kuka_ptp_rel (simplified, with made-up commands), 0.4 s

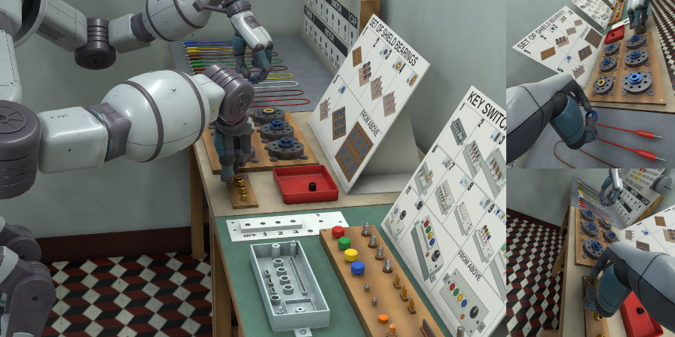R joints -4 71 25 124 90 -57 -32, 501 -415 6, 0 1 -100, 63 77 0, 7, tips 24 39 134, 26 78 136, 9 54 92. L joints 77 26 -40 102 65 -83 -18, 728 5 62, 0 0 -100, -37 93 0, 6, tips 24 -38 134, 27 -74 136, 8 -55 83. Torso joints 388. Base. Camera -86 -1877 707, 36 84 -40, 92 -40 -1

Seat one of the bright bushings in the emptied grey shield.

R: PTP_REL {A1 -0.01, A2 -0.01, A3 -0.08, A4 -0.03, A5 -0.03, A6 0.06, A7 -0.04}
R: GRIP(0.9)
R: SET_thumb({thumb_x 0.9, thumb_y 5.7, thumb_z 0.0})
R: SET_index({index_x 1.0, index_y -5.9, index_z 0.1})
L: GRIP(0.0)
